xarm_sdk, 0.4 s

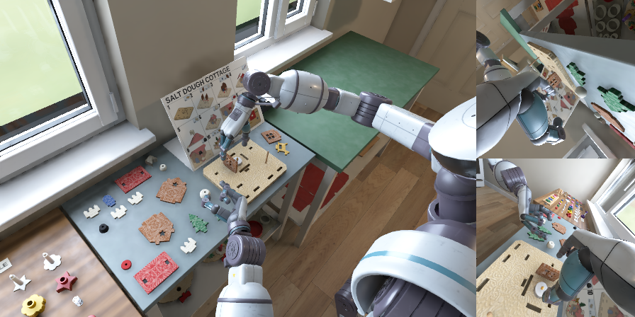R 726 -34 110, -6 4 -100, 1 100 4, 60, tips 22 2 153, 22 111 154, 8 55 93. L 646 146 104, 100 7 2, -7 96 27, 41, tips 25 -27 136, 30 -122 155, 9 -55 79. Base. Camera 226 533 926, 42 -50 -75, -72 -69 6
right.set_servo_cartesian([725.6, -34.0, 109.9, 177.8, -3.4, 179.4])
right.set_gripper_position(431)
right.move_thumb(21.8, 2.0, 153.2)
right.move_index(21.7, 111.0, 154.4)
right.move_middle(8.3, 54.5, 92.9)
left.set_servo_cartesian([646.5, 146.2, 103.9, 86.4, 74.5, 90.6])
left.set_gripper_position(296)
left.move_thumb(24.8, -26.9, 136.1)
left.move_index(29.9, -122.5, 154.5)
left.move_middle(8.5, -55.1, 78.8)
base.move(0.0, 0.0, 0.0)

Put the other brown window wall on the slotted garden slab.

right.set_servo_cartesian([708.0, -69.3, 115.5, 179.5, -4.9, 161.8])
right.set_gripper_position(262)
right.move_thumb(23.3, 19.7, 140.4)
right.move_index(23.3, 96.5, 141.5)
right.move_middle(8.2, 54.8, 92.6)
left.set_servo_cartesian([646.4, 146.2, 103.9, 86.4, 74.5, 90.6])
left.set_gripper_position(295)
left.move_thumb(24.8, -26.7, 136.1)
left.move_index(30.0, -122.7, 154.5)
left.move_middle(8.5, -55.1, 78.7)
base.move(0.1, -0.1, 0.0)
